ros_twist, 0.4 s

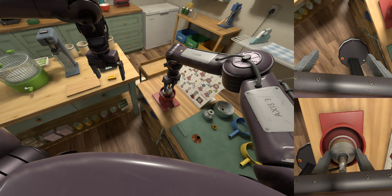R 621 -91 152, 0 0 -100, 57 -82 0, 56. L 462 223 373, 0 0 -100, 0 -100 0, 110. Base. Camera 130 10 691, 58 7 -81, 12 -99 0

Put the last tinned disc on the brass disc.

right_twist: {linear: {x: 0.000, y: 0.000, z: 0.000}, angular: {x: 0.00, y: 0.00, z: 0.00}}
right_gripper: {position: 0.067}
left_twist: {linear: {x: 0.000, y: 0.000, z: 0.000}, angular: {x: 0.00, y: 0.00, z: 0.00}}
left_gripper: {position: 0.110}
cmd_vel: {linear: {x: 0.000, y: 0.000}, angular: {z: 0.000}}
